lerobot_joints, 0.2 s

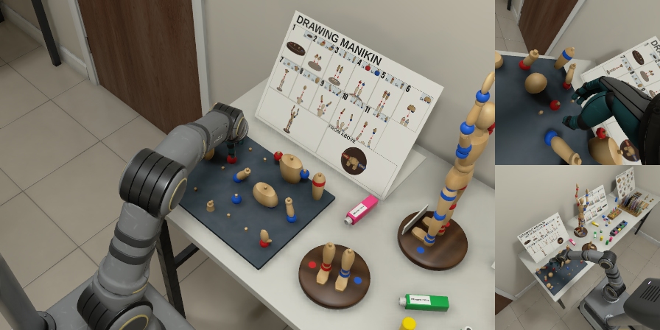R joints 4 23 26 101 -5 23 -9, 529 190 883, -1 -1 -100, 87 50 -1, 34, tips 12 16 104, 20 63 106, 5 63 105. Torso joints 452. Base. Camera -96 -493 1885, 46 47 -76, 71 -70 -1
{"j1.pos": 3.6, "j2.pos": 22.5, "j3.pos": 25.7, "j4.pos": 100.8, "j5.pos": -5.3, "j6.pos": 23.2, "j7.pos": -8.6, "grip.pos": 43, "thumb_x.pos": 12.4, "thumb_y.pos": 16.0, "thumb_z.pos": 104.4, "index_x.pos": 20.2, "index_y.pos": 62.9, "index_z.pos": 105.8, "middle_x.pos": 5.2, "middle_y.pos": 63.0, "middle_z.pos": 104.8, "t1.pos": 452.2, "forward.pos": 0.0, "left.pos": 0.0, "turn_left.pos": 0.0}

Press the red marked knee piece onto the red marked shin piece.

{"j1.pos": -2.3, "j2.pos": 26.8, "j3.pos": 22.0, "j4.pos": 100.3, "j5.pos": -9.0, "j6.pos": 18.5, "j7.pos": -3.8, "grip.pos": 43, "thumb_x.pos": 12.6, "thumb_y.pos": 15.8, "thumb_z.pos": 104.4, "index_x.pos": 20.2, "index_y.pos": 62.8, "index_z.pos": 105.8, "middle_x.pos": 5.3, "middle_y.pos": 62.0, "middle_z.pos": 104.6, "t1.pos": 452.2, "forward.pos": 0.2, "left.pos": 0.0, "turn_left.pos": 0.0}
